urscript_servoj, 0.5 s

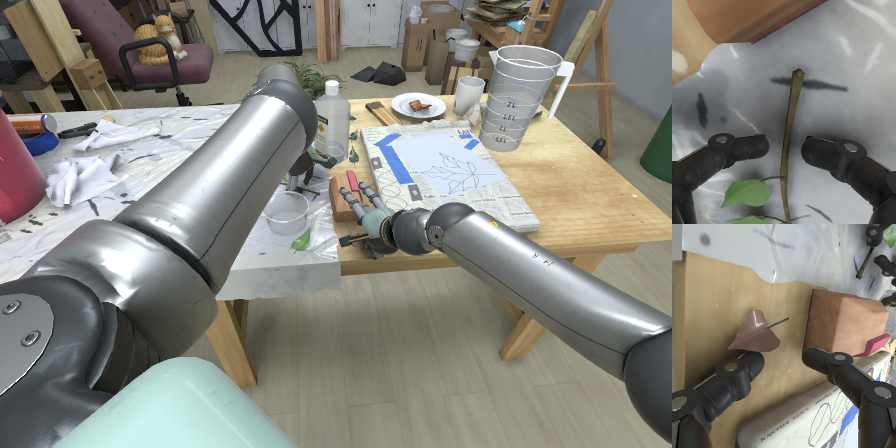R joints 78 -17 -100 54 -30 -11 91, 591 361 32, 34 66 -68, 30 60 74, 27, tips 0 -24 145, 23 98 133, 0 21 146, -23 98 133. L joints 92 19 118 40 64 17 -139, 643 596 6, 14 8 -99, -95 -26 -16, 21, tips 0 21 129, 23 -96 135, 0 -18 131, -23 -97 133. Torso joints 665. Camera 120 56 595, 56 45 -70, 63 -77 0
servoj([1.3568, -0.2984, -1.7447, 0.9458, -0.5234, -0.1866, 1.5900]) # right
rq_move(200) # right
set_thumb([0.000, -0.024, 0.145]) # right
set_index([0.023, 0.098, 0.133]) # right
set_middle([0.000, 0.021, 0.146]) # right
set_ring([-0.023, 0.098, 0.133]) # right
servoj([1.6076, 0.3231, 2.0550, 0.6950, 1.1095, 0.3053, -2.4296]) # left
rq_move(213) # left
set_thumb([0.000, 0.021, 0.129]) # left
set_index([0.023, -0.096, 0.135]) # left
set_middle([0.000, -0.018, 0.131]) # left
set_ring([-0.023, -0.097, 0.133]) # left
set_torso([0.665])

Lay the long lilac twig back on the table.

servoj([1.4060, -0.1369, -1.6975, 1.2919, -0.5346, -0.4214, 1.7308]) # right
rq_move(147) # right
set_thumb([0.000, -0.036, 0.145]) # right
set_index([0.023, 0.102, 0.130]) # right
set_middle([0.000, 0.035, 0.146]) # right
set_ring([-0.023, 0.102, 0.130]) # right
servoj([1.7216, 0.2370, 1.9413, 0.8824, 1.1967, 0.2677, -2.4852]) # left
rq_move(163) # left
set_thumb([0.000, 0.032, 0.129]) # left
set_index([0.023, -0.102, 0.129]) # left
set_middle([0.000, -0.030, 0.131]) # left
set_ring([-0.023, -0.102, 0.129]) # left
